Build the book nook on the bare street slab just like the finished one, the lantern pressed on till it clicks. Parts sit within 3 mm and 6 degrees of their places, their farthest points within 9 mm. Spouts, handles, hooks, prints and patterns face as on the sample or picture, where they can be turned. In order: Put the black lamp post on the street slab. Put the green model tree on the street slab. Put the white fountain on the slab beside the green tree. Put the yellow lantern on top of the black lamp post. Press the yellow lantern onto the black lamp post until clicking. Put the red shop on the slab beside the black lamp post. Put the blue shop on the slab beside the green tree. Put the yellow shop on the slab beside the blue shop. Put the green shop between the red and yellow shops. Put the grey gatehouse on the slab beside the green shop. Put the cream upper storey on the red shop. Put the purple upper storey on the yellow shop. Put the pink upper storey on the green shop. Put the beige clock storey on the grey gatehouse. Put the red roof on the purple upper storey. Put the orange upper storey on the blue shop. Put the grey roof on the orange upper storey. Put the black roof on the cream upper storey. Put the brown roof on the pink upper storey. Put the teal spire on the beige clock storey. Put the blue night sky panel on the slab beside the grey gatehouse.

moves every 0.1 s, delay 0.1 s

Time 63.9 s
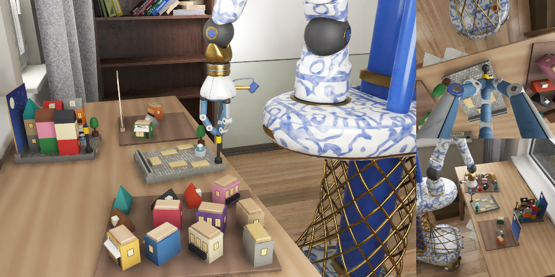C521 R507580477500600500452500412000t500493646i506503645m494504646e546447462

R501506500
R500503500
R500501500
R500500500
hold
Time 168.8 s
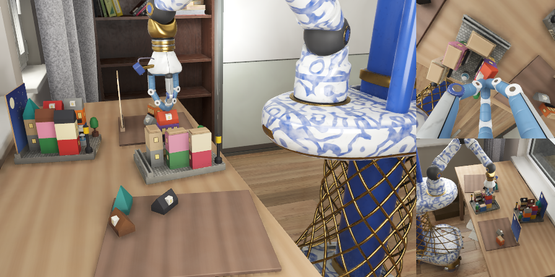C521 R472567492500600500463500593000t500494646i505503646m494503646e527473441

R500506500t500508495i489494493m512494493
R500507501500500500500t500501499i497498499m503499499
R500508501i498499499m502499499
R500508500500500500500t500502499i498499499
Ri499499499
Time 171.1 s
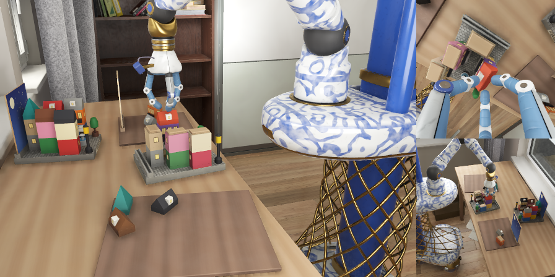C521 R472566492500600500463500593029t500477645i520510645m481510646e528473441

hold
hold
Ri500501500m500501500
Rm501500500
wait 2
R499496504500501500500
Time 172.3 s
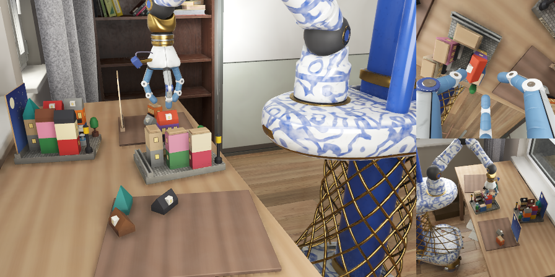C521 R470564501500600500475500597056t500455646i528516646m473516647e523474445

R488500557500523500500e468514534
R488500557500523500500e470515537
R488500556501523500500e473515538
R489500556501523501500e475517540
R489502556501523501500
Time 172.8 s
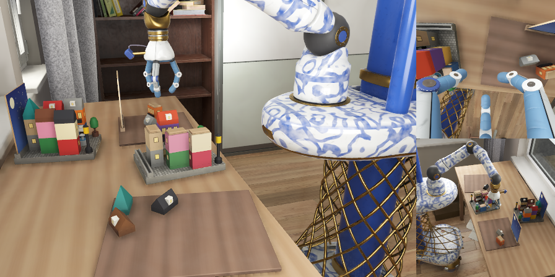C521 R464564531501600500517500598056t500455646i528516646m473516647e506482464

R488505556500523501500
R488514556500523501500
R488524556501523500500e485531550
R488532555501523500500e488537552
R488535554501522501500e494537555
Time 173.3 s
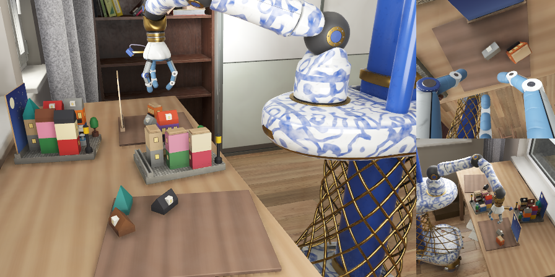C521 R458570562501600499558500582056t500455646i528516646m473516647e496494491

R489534548501520502500e499535551
R491531539501516502500
R494522525501510501500
R496512512500505501500
R497504504
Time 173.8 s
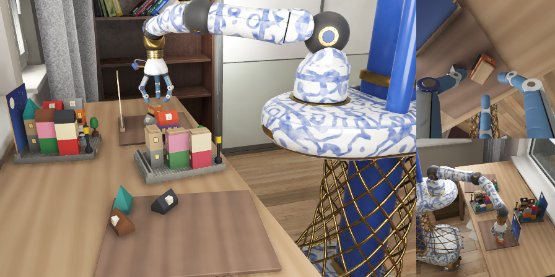C521 R454586584501600499580499559056t500455646i528516646m473516647e496511517

R499501501
R500500500501500501500
R500499499
hold
R500500500
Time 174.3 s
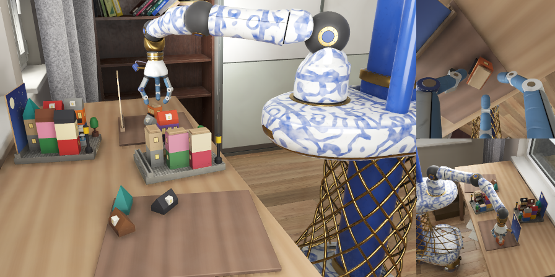C521 R453588586500600500582500557056t500455646i528516646m473516647e496512518

R500504500
R499508500
R499512500
R500513500
R500511499
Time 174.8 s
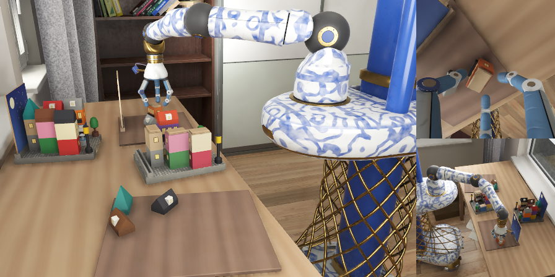C521 R453591586500600500582500557056t500455646i528516646m473516647e496514518

R500508499
R500504500
hold
hold
hold
Rt500511500i489494500m511494500
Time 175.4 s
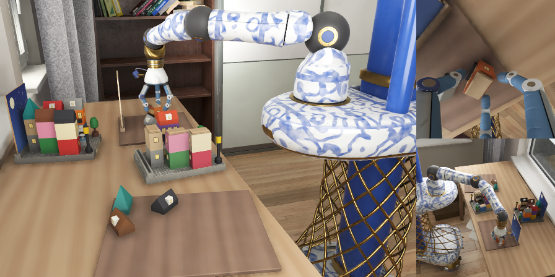C521 R453595586500600500582500557056t500455646i528516646m473516647e496516519

hold
hold
Rt500504500m504497499
Rt500506500i495496500m505496499
Rt500508499i493494499m506494498
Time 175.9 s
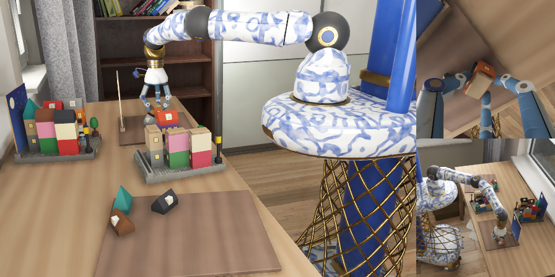C521 R453595586500600500582500557037t500464647i518512647m482512647e496516519

Rt500509499i492492499m506493498
Rt500511498i493491497m506491497
Rt500512497i495491496
Rt500514495i498492495m503491496
hold
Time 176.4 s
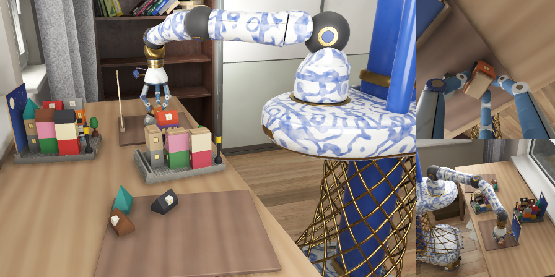C521 R453594586500600500582500557032t500464648i515510648m485510647e496515519

hold
R500494499
R501485497500499500500
R505471489500495500500
R509459478500489500500e495472467
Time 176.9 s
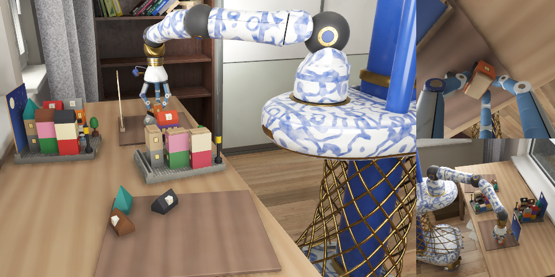C521 R453593586500600500582500557032t500464647i515510646m485510646e496514518

R514453463500482499500e497464451
R519451450500476499500
R522452443500473499500
R523457442500472499500e517456441
R523470441500472499500e521465443
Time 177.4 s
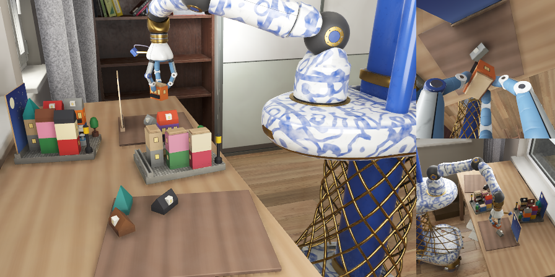C521 R461568564499600501557500582032t500464647i515510646m485510646e497492491

R523484442499472498500e523473448
R523493441499471498500
R523498441499472499500
R523500441500472499500e535478457
R522500443500472499500e536482460
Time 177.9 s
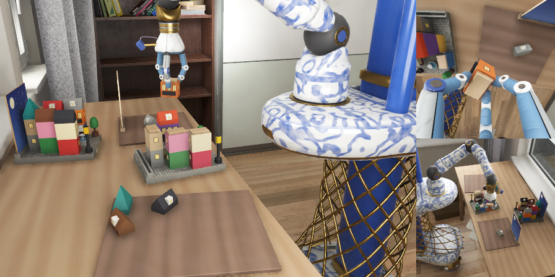C521 R473559532499600500508500600032t500464647i515510646m485510646e511475463

R520501447499474498500e535484468
R518503456499478498500e531488476
R512512470499486499500
R506523484500493500500
R502530494500497500500
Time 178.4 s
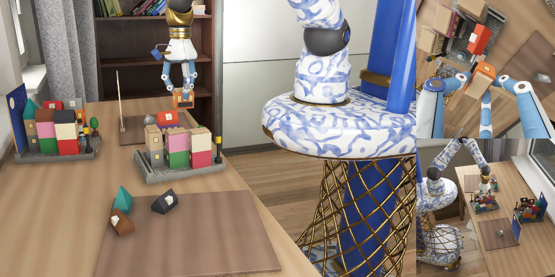C521 R482562507500600500466500594032t500464647i515510646m485510646e527468447

R501532499
R500523501
R500513500
hold
R501501500
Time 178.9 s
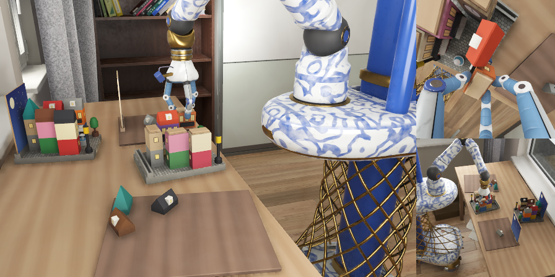C521 R482575506500600500464500593032t500464647i515510646m485510646e523472447

hold
hold
R498502499498499498500e494505500
R497504498497499497500
R497505499498499497500
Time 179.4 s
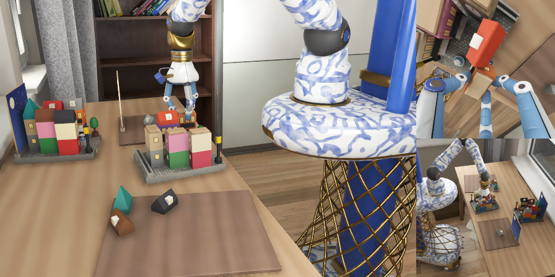C521 R482576505501600499463501593032t500464647i515510646m485510646e522473447

R498505499
R499505499
R500505500
R500505501
R500505501
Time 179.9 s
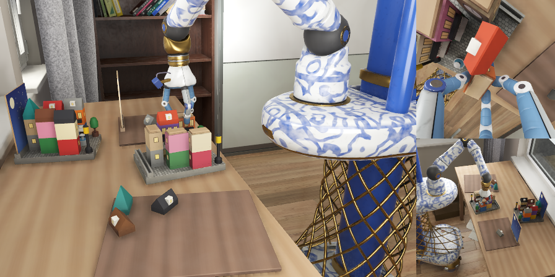C521 R482579505504600497463504593032t500464647i515510646m485510646e519476448

R499505500499500499500
R499506500
R500505500
Rt500502500i502500502m498500501
Rt500504500i504500503m496500502
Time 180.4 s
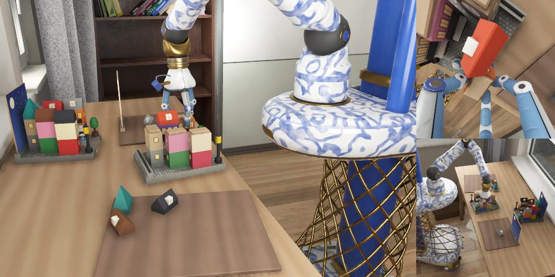C521 R481581505504600496463505593031t500464647i515510645m485510646e518476449

Rt500506500i506500504m495500503
Rt500493500i512505501m488505501
Rt500484499i509504498m491504498
Rt500480498i508505498m492505498
R500500500t500492499i505504498m494504498
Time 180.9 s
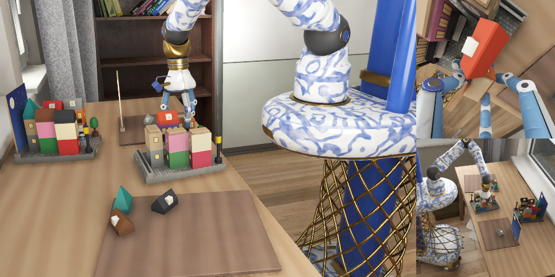C521 R481581505504600496463505593050t500457647i525514648m476514647e517477449

Rt500503500i502502499m497502500
Rt500508501m500500501
Rt500506500i499499500
hold
hold
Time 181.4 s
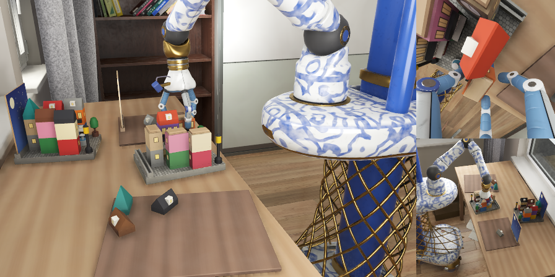C521 R481581505504600496463505593059t500453647i528517646m472517647e517477449

hold
R500494500
R500488500
R499480502500502500500
R497475506500504500500
R492481516501510500500e497499506
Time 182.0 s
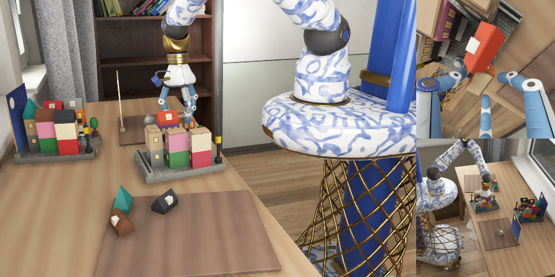C521 R481576505504600496464505593057t500455646i528516646m472516647e520474449

R486490527501517501500e485509512
R480497538501524501500e474516521
R477500546501529501500e470520528
R476502550501532501500e469523533
R475504550501532501500e472524536
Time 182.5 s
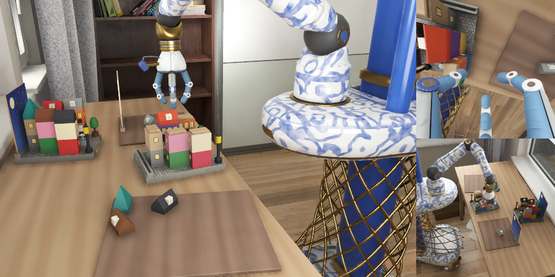C521 R473571522502600497499503600057t500455646i528516646m472516647e511479458

R475512550501532501500e473528539
R474521551502533501500e474533542
R474529550502532501500e478536544
R475533548502531501500e482539546
R478533543502528501500e488536542
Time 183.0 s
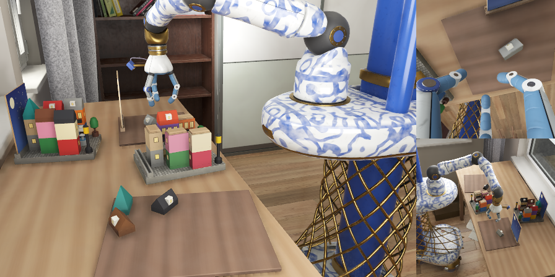C521 R459579549501600498556501583057t500455646i528516646m472516647e496496481

R482530535502523501500e493531536
R489522522501514501500
R494512511501507501500
hold
R499501500
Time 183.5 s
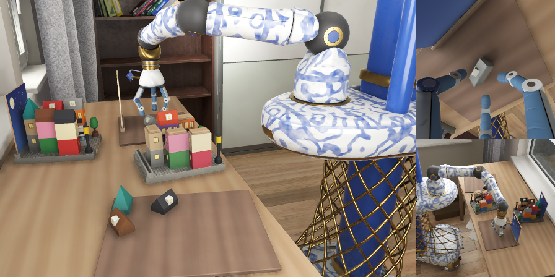C521 R452592565501600499581500559057t500455646i528516646m472516647e493510498

R499500500500500501500
R500500500
hold
R500505500
R500510500500500501500
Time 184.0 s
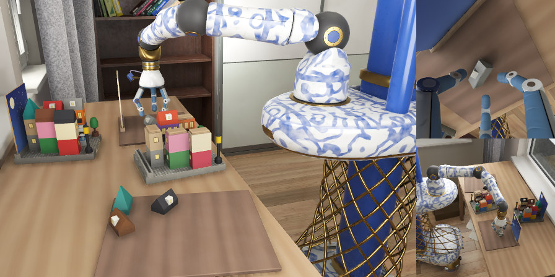C521 R452593566500600500582500557057t500455646i528516646m472516647e493510498

R500515500
R501517500
R501515501
R500510500
R500504500
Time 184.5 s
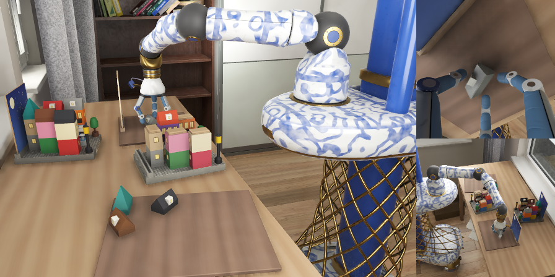C521 R452600566499600500582501557057t500455646i528516646m472516647e492514499

R500501500
hold
hold
Rt500512500i490494501m511493500
hold
Rt500509500i491494500
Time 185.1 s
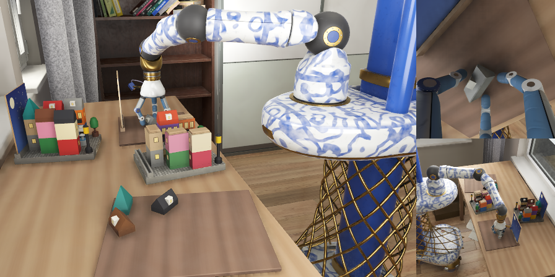C521 R452601566499600500582501557056t500455646i527516646m473516647e492514499

Ri495497499m505497499
Rt500505499i493495498m506496498
Rt500508499i492494497m507495497
Rt500510499i492493497m507494497
Rt500512498i494493497m505493497
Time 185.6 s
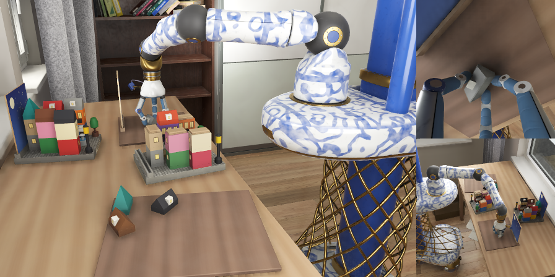C521 R452601566499600500582501557033t500464647i516510647m484511647e492514499

Rt500514497i496492498m503493497
Rt500515495i498492498m501492497
hold
hold
R500495500
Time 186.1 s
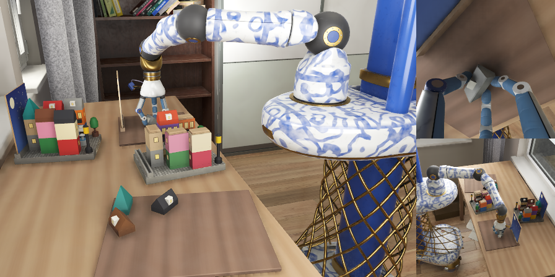C521 R452601566499600500582501557031t500465647i515510647m485510646e492514499

R501488498500499500500
R504476492500495500500e501486486
R509465485500490500500e502478477
R515458472500482500500
R521456461500475499500
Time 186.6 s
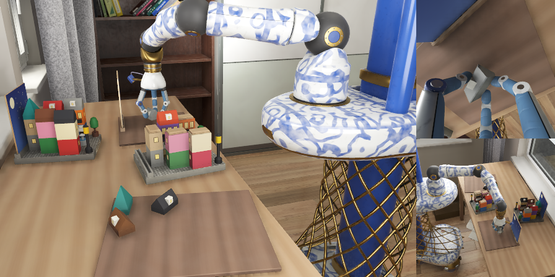C521 R453594563499600500579501562031t500465647i515510647m485510646e493508493

R524455453500471499500
R526457451500469499500e523458452
R527465450500467499500e527464453
R527475449500467498500
R526486450500468498500
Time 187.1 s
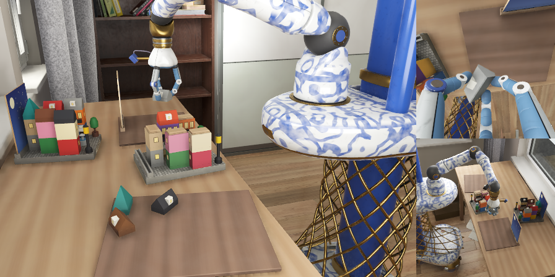C521 R465571541498600500540501592031t500465647i515510647m485510646e503485468

R526495450499468499500e534475465
R525499452499469499500e533480469
R523501456500472498500
R518505467500479498500
R511508479500486499500
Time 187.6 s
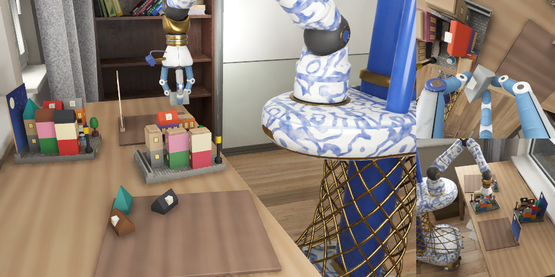C521 R480566512499600500477500597031t500465647i515510647m485510646e522472449

R505509490500493499500
R502508496499497500500
R500505499
R500502500
hold
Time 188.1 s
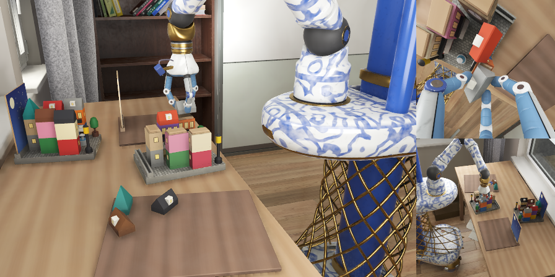C521 R483570506500600499464501593031t500465647i515510647m485510646e525470447

hold
R498502500499500500500
R497504499498499501500
R497505498497498501500
R499505499498499501500
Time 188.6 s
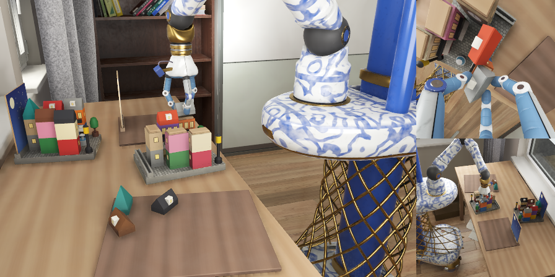C521 R482572505499600497463502593031t500465647i515510647m485510646e524470448

R499505500
R500504500
R500504500
R500505500
R500506500
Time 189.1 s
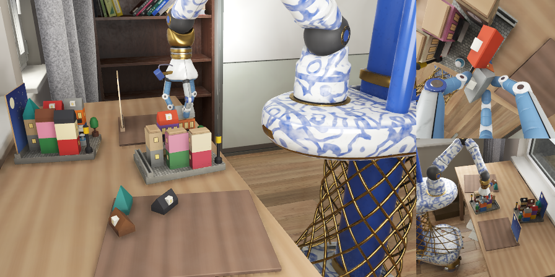C521 R481574505498600496462503592031t500465647i515510647m485510646e522471449

R500505500
R500504501e498504499
Rt500502499i504499500m497499502e498504499
R500502500500500500500t500504499i506499500m495499503
Rt500506499i508498500m493498504
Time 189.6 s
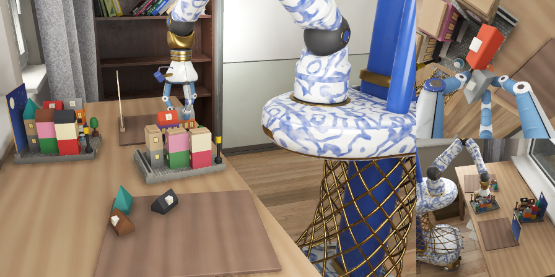C521 R481576505498600496462503592031t500464647i514510646m485510646e522472449

Rt500493499i512504499m488504501
Rt500484499i509504498m491504498
Rt500478498i507506497m492506498
Rt500492500i505505500m495505498
R500500500t500504500i502502501m498502499
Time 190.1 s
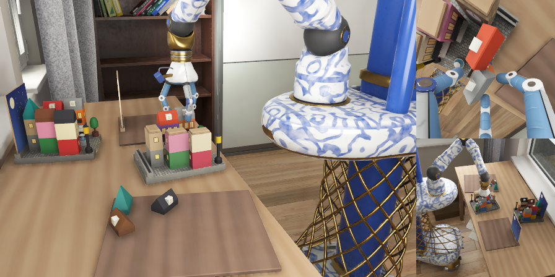C521 R481576505498600496462503592062t500446646i527516644m472516647e522472449

Rt500509501i500500502m501500500
Rm501499500
Ri499499501
Rt500501500
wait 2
R500494500
